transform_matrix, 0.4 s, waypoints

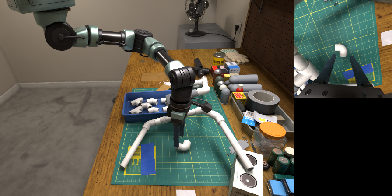R 241 -390 58, 0 0 -100, -92 -40 0, 48. Camera -163 -708 563, 54 64 -54, 74 -67 -5
matrix: 0.395 -0.919 -0.001 0.241 -0.919 -0.395 0.000 -0.390 -0.001 0.001 -1.000 0.058; gripper: 0.048

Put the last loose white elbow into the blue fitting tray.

matrix: 0.406 -0.914 0.007 0.240 -0.914 -0.406 0.000 -0.389 0.002 -0.006 -1.000 0.017
